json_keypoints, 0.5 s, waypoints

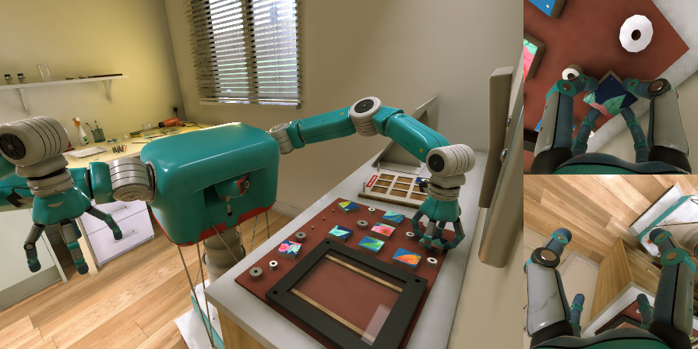R 272 -411 174, 0 0 -100, 0 100 0, 120, tips 0 -67 123, 66 0 123, 0 66 123, -66 0 123. L 623 295 26, 0 0 -100, -6 100 0, 45, tips 0 29 123, 29 0 123, 0 -29 123, -29 0 123. Base. Camera 825 -363 472, -75 53 -38, 60 80 -8
{"right": {"points": [271.4, -410.7, 293.6, 271.9, -481.0, 173.8, 271.9, -341.0, 173.4], "thumb": [0.0, -66.9, 123.3], "index": [66.4, 0.0, 123.4], "middle": [0.0, 66.5, 123.4], "ring": [-66.4, 0.0, 123.4]}, "left": {"points": [622.8, 294.9, 146.2, 621.4, 327.6, 26.3, 625.0, 262.8, 26.1], "thumb": [0.0, 29.1, 122.8], "index": [29.1, 0.0, 122.9], "middle": [0.0, -29.2, 122.7], "ring": [-29.2, 0.0, 122.7]}, "base": [0.0, 0.0, 0.000]}

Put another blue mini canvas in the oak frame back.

{"right": {"points": [271.1, -410.7, 293.7, 271.7, -481.2, 173.9, 271.7, -340.9, 173.5], "thumb": [0.0, -67.1, 123.0], "index": [66.3, 0.0, 123.5], "middle": [0.0, 66.4, 123.5], "ring": [-66.3, 0.0, 123.5]}, "left": {"points": [623.2, 295.2, 200.8, 622.4, 320.4, 80.8, 625.2, 270.4, 80.7], "thumb": [0.0, 18.9, 119.1], "index": [13.2, 0.0, 117.3], "middle": [0.0, -12.9, 117.1], "ring": [-12.8, 0.0, 117.2]}, "base": [-0.1, 0.0, 0.000]}
